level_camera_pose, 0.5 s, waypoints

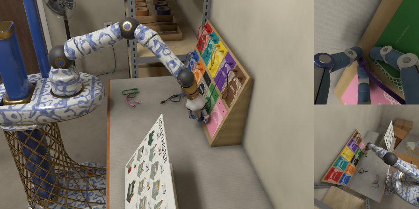R 209 909 1188, 36 93 9, 93 -37 8, 16, tips 0 -16 148, 12 7 147, -17 3 146. Base. Camera 963, 0 57 82, 100 1 0
R552727547536593509593463508016t500500500i500500500m500500500 B500500500

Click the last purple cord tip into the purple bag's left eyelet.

R553726545536593509592463508014t500501500i500502500m501499500
